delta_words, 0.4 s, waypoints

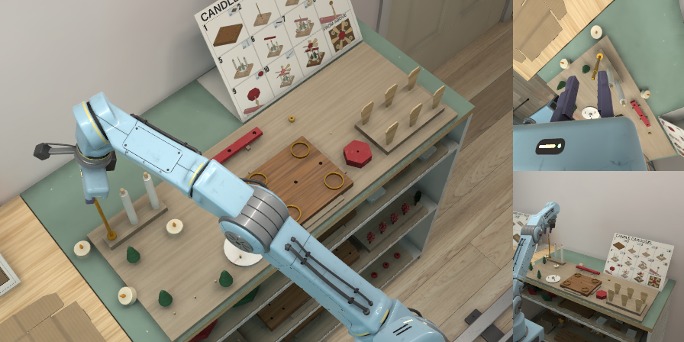R -387 1155 727, -33 94 -9, -28 -1 96, 30. Base. Camera 1400, -4 84 54, 100 5 0

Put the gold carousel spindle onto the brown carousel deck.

R right 1 down 63 near 5 tipaway 0 B500500500
